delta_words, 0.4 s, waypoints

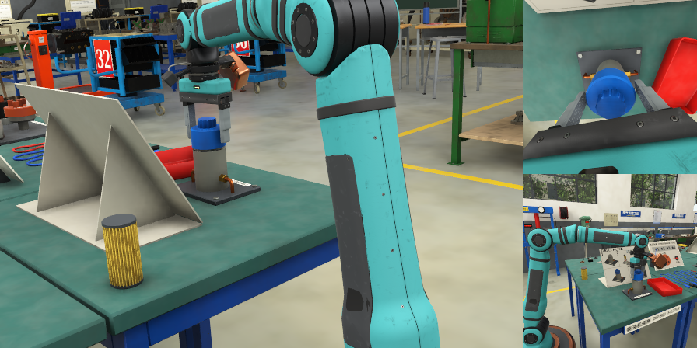R -132 294 1349, -1 100 0, -79 0 61, 86. Base. Camera 423, -2 28 96, 100 6 0

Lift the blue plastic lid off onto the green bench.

R up 1 ccw 8 tipright 1 close 23 B500500500
